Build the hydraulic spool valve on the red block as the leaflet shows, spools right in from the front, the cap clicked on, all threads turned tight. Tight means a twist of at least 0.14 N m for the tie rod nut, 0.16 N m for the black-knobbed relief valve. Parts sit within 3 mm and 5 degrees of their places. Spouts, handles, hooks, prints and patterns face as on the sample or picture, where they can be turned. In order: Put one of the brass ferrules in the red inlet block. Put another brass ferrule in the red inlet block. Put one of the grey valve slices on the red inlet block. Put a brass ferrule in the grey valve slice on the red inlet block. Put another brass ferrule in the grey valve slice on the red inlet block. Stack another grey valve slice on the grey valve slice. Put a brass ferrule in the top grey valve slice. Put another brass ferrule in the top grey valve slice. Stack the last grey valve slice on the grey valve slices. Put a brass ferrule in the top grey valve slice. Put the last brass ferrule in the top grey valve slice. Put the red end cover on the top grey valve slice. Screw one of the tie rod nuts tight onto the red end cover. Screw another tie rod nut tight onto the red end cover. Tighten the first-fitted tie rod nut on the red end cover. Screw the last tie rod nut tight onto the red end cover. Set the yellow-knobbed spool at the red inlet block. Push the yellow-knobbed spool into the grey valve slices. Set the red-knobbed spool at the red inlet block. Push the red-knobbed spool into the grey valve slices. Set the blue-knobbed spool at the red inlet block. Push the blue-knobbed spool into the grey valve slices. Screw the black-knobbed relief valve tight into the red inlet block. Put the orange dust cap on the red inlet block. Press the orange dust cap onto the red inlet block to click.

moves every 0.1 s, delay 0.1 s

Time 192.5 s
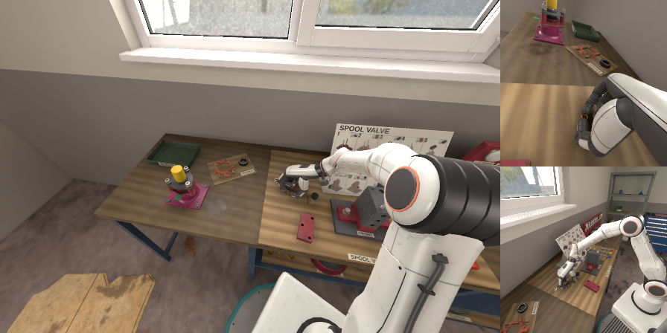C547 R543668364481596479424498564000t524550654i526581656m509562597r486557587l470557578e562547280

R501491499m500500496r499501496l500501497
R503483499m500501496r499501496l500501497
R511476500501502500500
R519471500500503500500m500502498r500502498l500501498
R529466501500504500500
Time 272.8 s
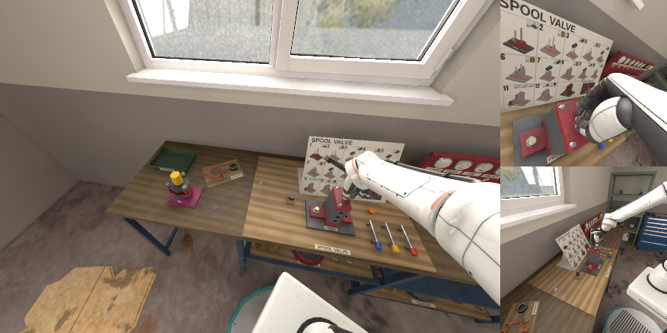C547 R600647348500600500585500552007t521554675i533582677m508584677r486557590l470557581e549532239

R501499500500544499500t504529488i497485495m500487494r500500496
R501499500500548499500t504532486i497484494m500485493r500501496l500501497
R502499500500551500500t504531487i497485494m499486494r500501496l500500497
R502499500499553501500t503531487i497484494m499486494r500501496l500501497
R503499500499555501500t503529488i497486495m499487495r499501496l500501497
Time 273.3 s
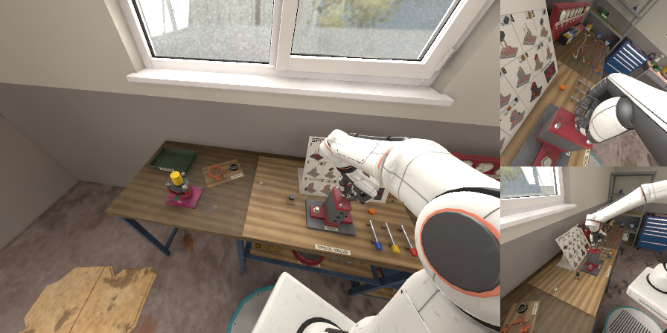C547 R600647348501600501595500468005t521555675i534580677m508581676r486558584l470558576e552535259

R503499499500556501500t503526489i497487495m500490496l500501497
R503500498500555500500t502524491i497489496m500492497r499502498
R503500498500555501500t502520492i497490496m500494497r500502498l500501498
R503500497500555501500t502518494i497492497m500495498
R503500496500555501500t501516494i498493497m500496498r500502499
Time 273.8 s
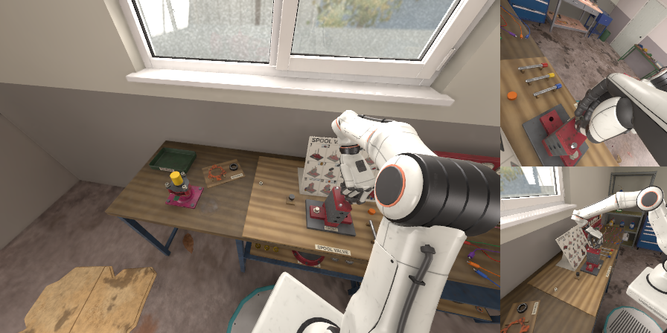C547 R600647349501600501521500402005t521554676i534580677m508581677r486560580l469559572e561549283

R502500497500556501500t501516495
R502501496501555501500m500497499
R501501496501554501500t502517494m500496498
R501500496501551501500t503520493i498492497m500495498
R501500497501540501500t501510497i499496499m500498499
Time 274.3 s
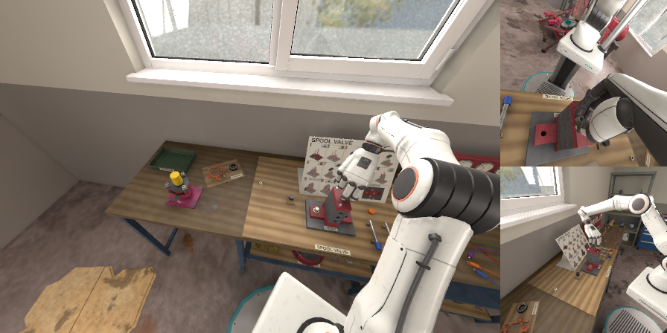C547 R601647348502600499428500431006t520553676i534579677m508581676r486561579l469560572e574556287

R501500497502520501500t500499500i500501500m500500501
R500500497m500501500
Rt501498500i500502500m500502500
Rt501498500i500502500m500503500
Ri500502500
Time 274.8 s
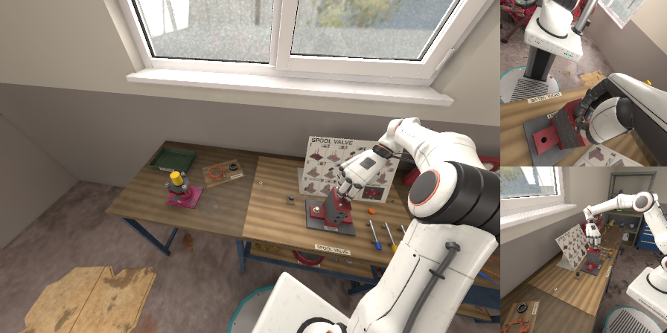C547 R601647348501600500412500453010t520550676i534581677m508583676r486561579l469560572e578554283

Ri500502500m500502500
Ri500501500
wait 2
R500498499500488500500t500498500r500499502l500499502
R499498499500468500500i500501500m501499501
R498498500500454500500r500499502l500499502
R498498501499448500500r500499502l500499502
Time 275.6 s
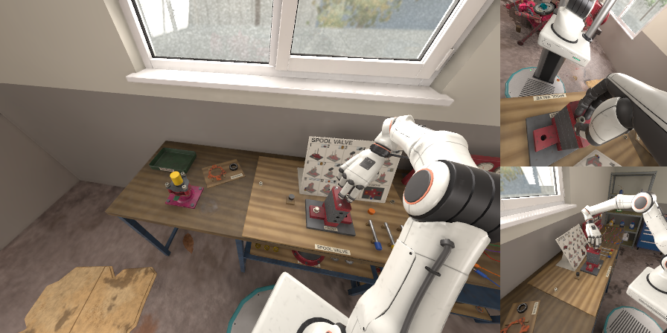C547 R601647348500600501424500435015t520548676i534583677m508586677r486560581l468559573e576555285

R499498500498446499500t501499500r500499503
R498498500499445499500i500501501m500501501r500496505l502497505
R498497499499444499500i500502501r500498508l501499504
R498497499499445499500m500501500
R498497499499445499500m500501500r500501505l500500502
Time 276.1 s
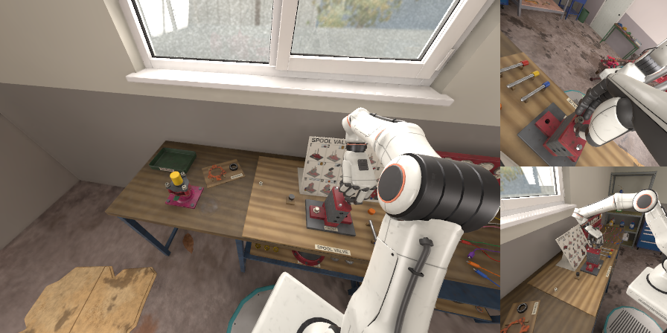C547 R601646348499600501515501401017t521547676i534585678m509585678r486556587l469556578e563551285

R499498499499445499500r500500503l500500502
R499499498500445499500r500500503l501500502
R499499498501445499500t500500501l501500502
R498499498501445499500l501500502
R498499498501447499500l500500502
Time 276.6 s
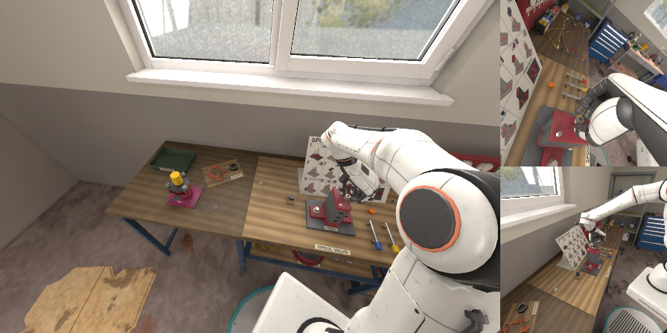C547 R600646348499600500593501462018t521547676i534586678m509586678r486557594l470557582e553537264

R498499497501451500500l500499502
R499499497501456500500
R500500498501460500500
R500500498501466500500
R500499498502481500500
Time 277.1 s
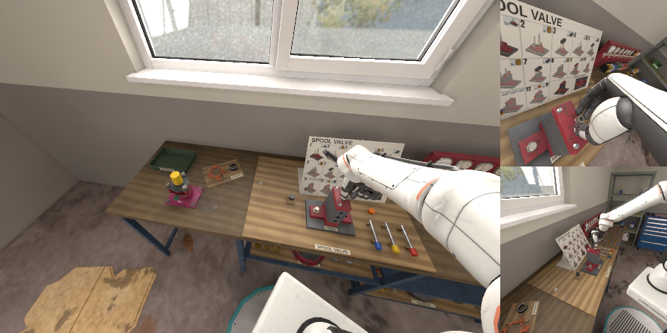C547 R600647348499600499588501548018t521547677i534586678m509586678r486557594l469555584e550532241

R500498499
hold
hold
R501500499t500505500i500496500
Ri500495500
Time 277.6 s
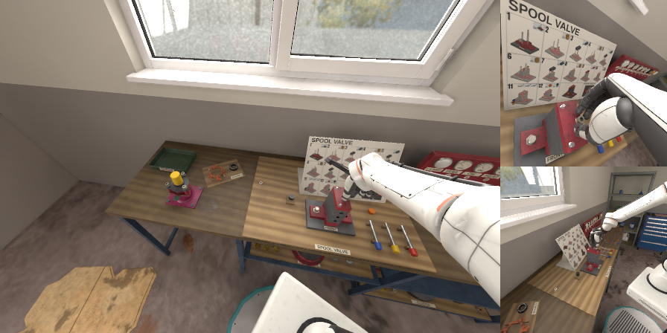C547 R600647348500600500579500562018t521547677i534586678m509586678r486557594l469555584e549531238

Rt500502500i500499500m500499500
R500500499500503500500t501510497i499496499m500493498r500500498l501500499
R500500499500517500500t502519493i498492497m500489496r500500496l501501496
R500500500500532500500t503527490i497487495m499486494r500500496
R500499501500541499500t503524491m499489495r500500496l501501496
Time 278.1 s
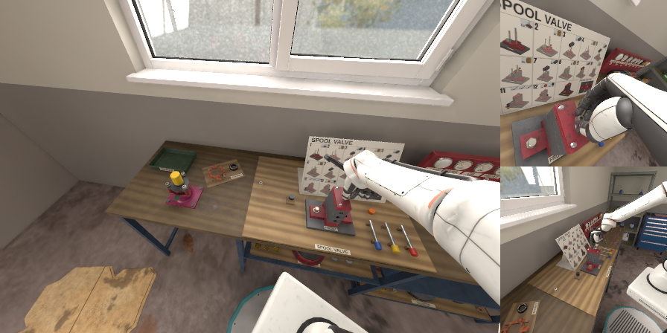C547 R600647348499600501588500548007t521554676i534582678m509583677r486557591l470556582e550532240

R501499501500546499500r500500496l501501497
R502499501499549500500t502522492i498489496m500490496r500500496l501501497
R502499500499552501500i498490496m500491496r500501496l500501497
R502500500500554500500t502521493i498491497m500492497r499501496l500500497
R502500500500555500500t502519493m500494497r499501496l500501497
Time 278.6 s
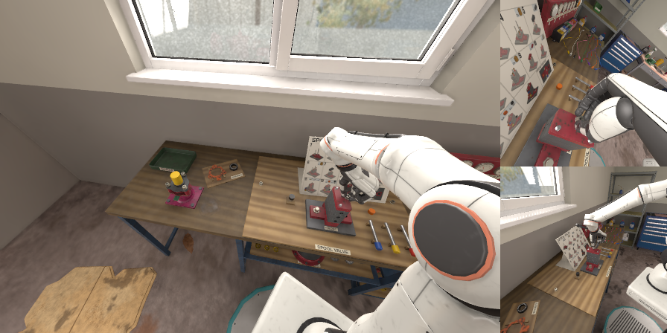C547 R600647348500600501592500460006t521554676i533581677m508581677r486558585l470558576e552536261

R503500499499556501500t502518493i499492497r499501496l500501497
R503500498499556501500t502516494m500495498
R503500498500555501500i499493497r500502498l500501498
R502500497501555501500t502517494i498494498
R502500497501556501500t502518494i498493498r500502499
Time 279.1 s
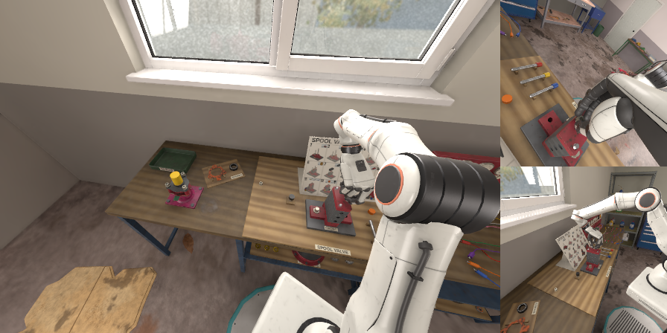C547 R600647349501600500512500401006t521553676i534580677m509581677r486559580l469559573e562550284

R502500497500555501500t502520494m500494498r499502499
R502501497500554501500t502520493
R502501496501553501500t502519494
R502501496502549501500t502514495i499495498m500496498
R501501497501531501500t501505498i499498499m500498499
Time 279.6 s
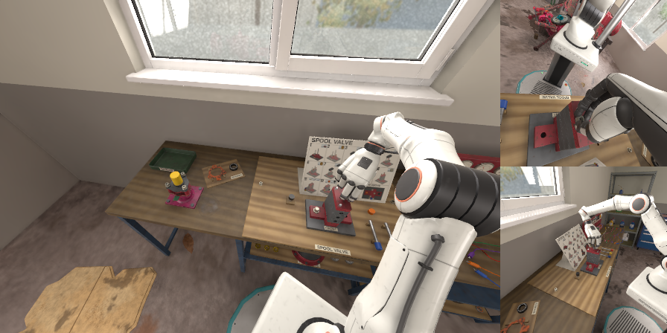C547 R601647348501600499422500437006t520553676i534580677m508581677r485561580l469560572e576556287

R501500497501512501500t500499500i500501500m500501500
Rt501499500i500502500
Rt501499500i500502500m500502500
Rt501498500i500503500m500502500
Rt501498500i500503500m500503500
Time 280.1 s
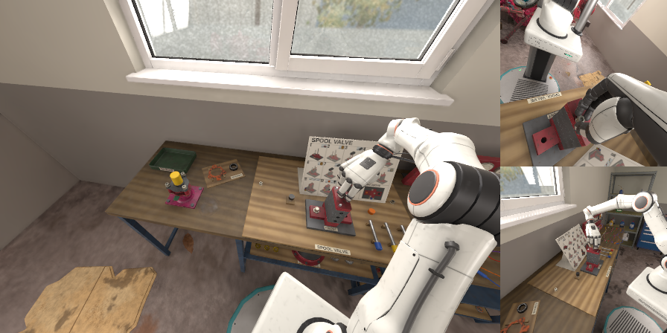C547 R601647348500600499412500453011t520551676i534582677m508583677r485561580l469560572e578554283

Rm500503500
Rt500499500
Rr501500500l499500500
R500499499500497500500
R499498499500481500500m500499500
R499498500500462500500
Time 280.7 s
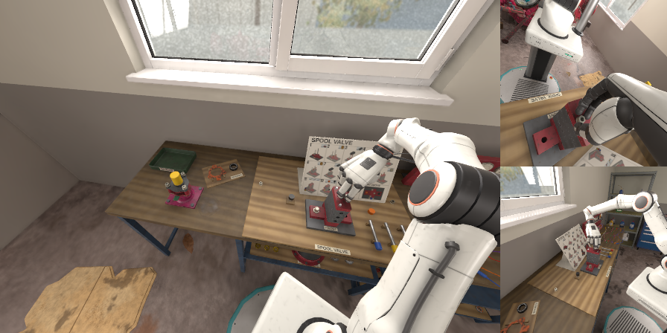C547 R601647348500600499413500451016t521549676i534585677m508587677r486561580l468560572e578554283

R498498501500451500500
R498499500499446499500
R498498500499445499500t500498500r499499502l501500502
R498497500499444499500m500500501l502496504
R498497499499444499500r500495505l502497505
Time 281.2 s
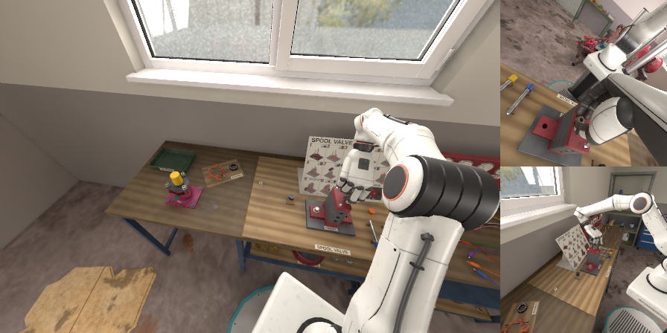C547 R601647348500600501481501402016t521548676i534585677m508586677r486561580l468560572e568554288

R498497499499445499500i500501501r500498508l502496505
R499498499499445499500r500499505l501499507
R499499498500445499500t501500500r500500504
R498499498500445499500m501500500r500500503l500501504
R498499498500445499500r500500503l501500502
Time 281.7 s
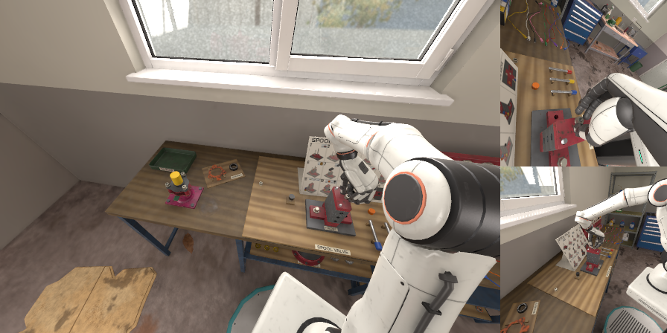C547 R600646348499600500575501434018t521547676i534586678m508586678r486557588l470555582e555541273

R498499498501446499500r500500503l501500502
R499500497501448500500r500500503
R499500497501452500500l500500501
R499500498501457500500
R499499498501461500500i500499499
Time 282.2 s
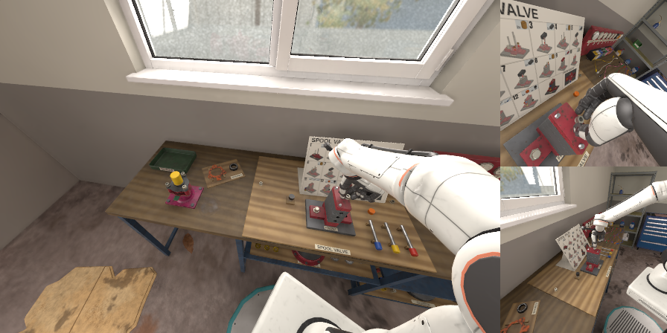C547 R600647348499600499597501526018t521547676i534586678m509586678r486557593l470555585e551533247

R500499498502472500500t500504500i500494499m500496500
R500500499502488500500i500495500m499500500
R500500499t500504500m500501500
R500500499501501500500t500502499i499500499m500498499
R500500499501511500500t501513495i498495497m500491497r500500497l501501497
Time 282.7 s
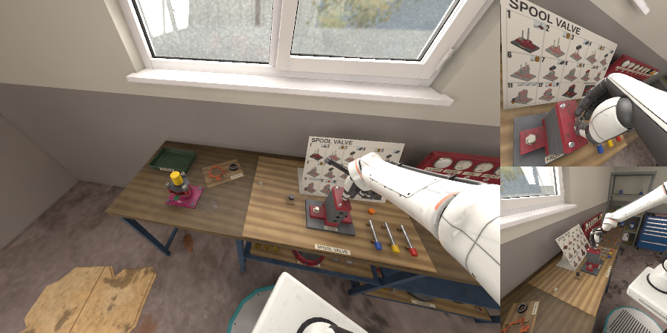C547 R600647348500600499578500562012t522551676i534581678m509586678r486557593l470555585e549531238

R500499500500527500500t502519494i498492497m499488496r500500496l501501496
R500499500500538500500t502523492i498488496m499487495r500500496
R501499500500544500500t503526490i498487495m499487494r500500496l501501496
R501499501500548500500t503529487i497485494m499485493r500500496
R501499501499551500500t503531487i497484494m499484493r500501496l501501497
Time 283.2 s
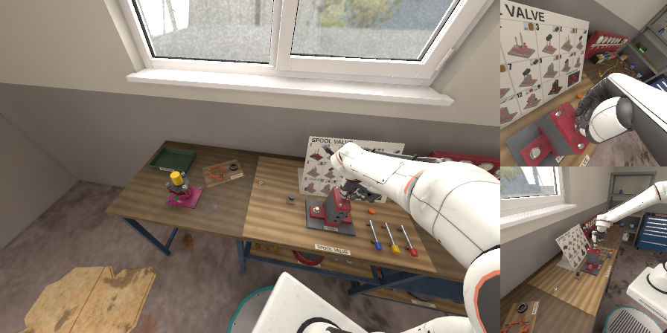C547 R600647348499600501599500515006t522554675i534580677m508582677r486557589l470556580e551533249

R502499500499553500500t503530488i497485495m500485493r500501496l500501497
R503499499499555500500t503528489i497486495r500501496l500501497
R502500499500556501500t503526490i497489496m500487494r499501496l500501497
R503500499500555501500t502522492i497492497m499489495r499501497l500501497
R503500498500555501500t502517494i497494498m499492497r499501497l500501497
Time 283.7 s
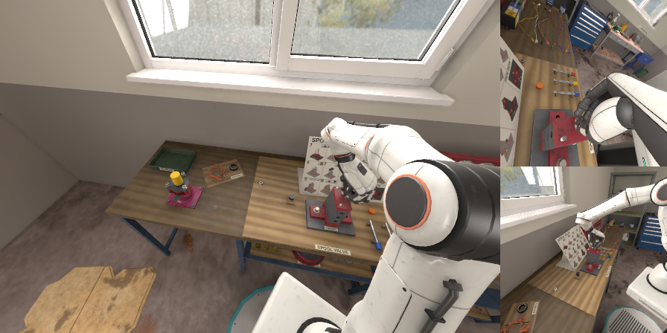C547 R600647348501600501566500425005t521554676i534578677m509581677r486558582l470558575e556543275

R502501498500556501500t502515495i498495498m500494497r500502498l500501498
R502501497501555501500t502513496i499495498m500495498
R502501497501554501500t501512496i499495498m501496498r500502499
R502501497501555501500t501514495
R502501497501554501500m500495498
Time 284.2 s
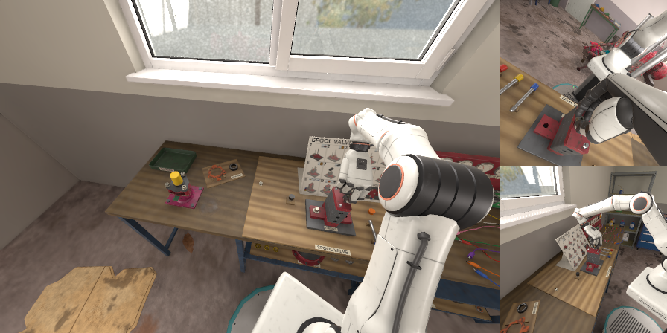C547 R601647348502600500469500405006t521553676i534579677m508580677r486560579l469560572e570556289

R502501497501552501500t502517495i498494498m500494498
R502501497502539501500t501508498i499497499m500497499
R501500497502519501500t500499500i501500500m501500500
Ri500501500m500501500
Rt500498500i500502500m500502500
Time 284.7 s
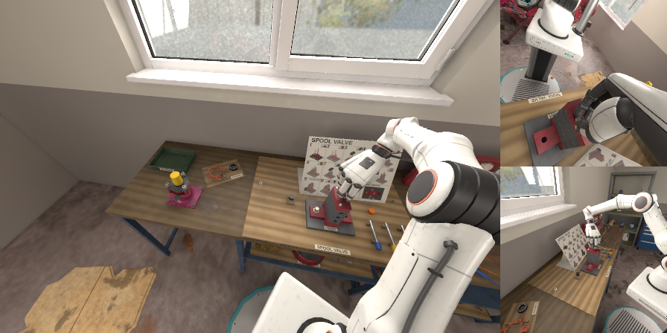C547 R601647348501600499412500453007t520552676i534579677m509581677r486561579l469560572e578554284

Rt501498500i499503500m500502500
Rm500502500
Ri500502500m500502500
hold
hold
hold
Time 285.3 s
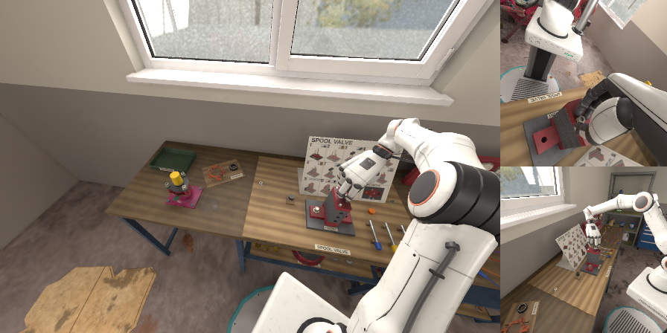C547 R601647348500600500412500453014t521549676i534583677m508585677r486561579l469560572e578554283

R500498499500489500500
R500498499500469500500
R499498500500454500500
R498498500499447500500m501499500
R498498500499445499500t500499500i500501500r500499502l500499502
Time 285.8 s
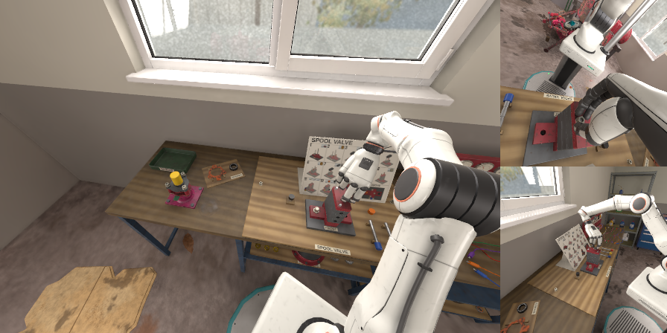C547 R601647348500600501445501416014t521549676i534583677m508586677r486561579l469560572e574556287

R498498500499445499500m500499500r501498505l500498504
R498498500498445499500i500501500r501498503
R498498500499445499500t500499500i500501500m500500501r500498506l501498504
R498498499499444499500i500502501m500501501r499499506l501498504
R498497498500445499500r499499506l501498504
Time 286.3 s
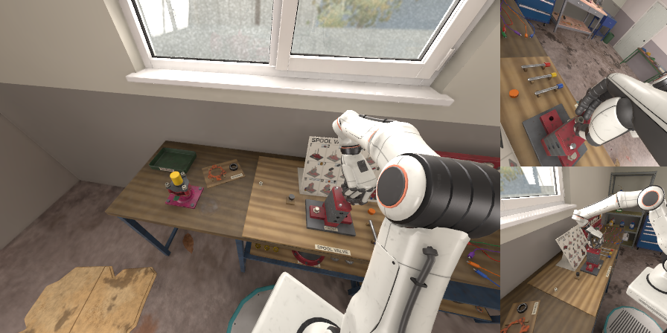C547 R600647348499600500544501410016t521548676i534584677m509585678r487558585l469557577e561548283

R498498498500445499500r500500506l501498504
R499499498500445499500r500500503l501499503
R499500498500445499500r500500503l501500503
R498499498501448499500t500499501m500501500
R498499497501451500500r500500502l500501502
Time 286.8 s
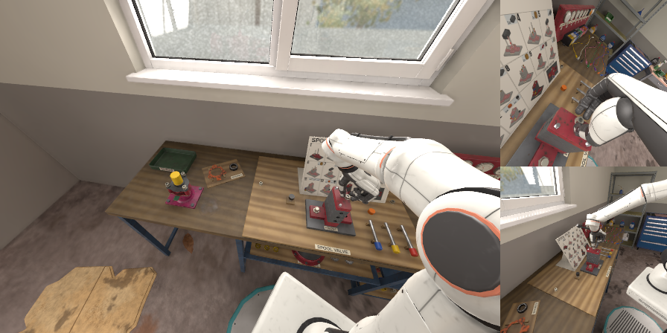C547 R600647348500600499600500491017t521547676i534586678m509586678r486557593l470555583e552535259

R499499497501455500500
R500500498501460500500
R500500498502467500500
R500499498502481500500
hold
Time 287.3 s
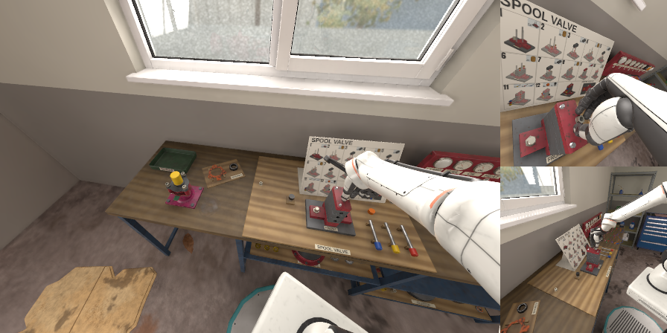C547 R600647348500600499580500560019t521546677i534586678m509586678r486557594l470556585e550532239

hold
hold
R500500499t500505500i500495500m500496500
R500501500t500506500i500494500m500495500
Rm500499500
R500500499500503500500t501507497i499497498m500497498r500500498l500500499
